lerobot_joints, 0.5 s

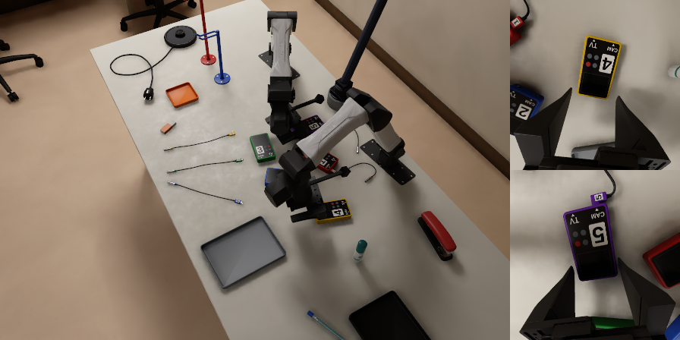R joints 53 35 86 68 77 60, 216 27 24, -27 2 -96, 14 99 -2, 75. L joints 1 32 81 78 95 -23, 381 328 58, -20 9 -98, 42 91 0, 75. Camera 931 794 1178, -33 -49 -80, -82 58 -1
{"right_j1.pos": 52.6, "right_j2.pos": 34.6, "right_j3.pos": 86.0, "right_j4.pos": 68.2, "right_j5.pos": 77.1, "right_j6.pos": 60.0, "right_grip.pos": 99, "left_j1.pos": 0.8, "left_j2.pos": 31.8, "left_j3.pos": 81.4, "left_j4.pos": 78.1, "left_j5.pos": 95.0, "left_j6.pos": -23.4, "left_grip.pos": 100}

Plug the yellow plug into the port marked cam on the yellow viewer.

{"right_j1.pos": 46.3, "right_j2.pos": 34.6, "right_j3.pos": 72.2, "right_j4.pos": 79.6, "right_j5.pos": 79.8, "right_j6.pos": 55.5, "right_grip.pos": 96, "left_j1.pos": 1.0, "left_j2.pos": 35.1, "left_j3.pos": 83.6, "left_j4.pos": 73.9, "left_j5.pos": 95.4, "left_j6.pos": -23.2, "left_grip.pos": 100}
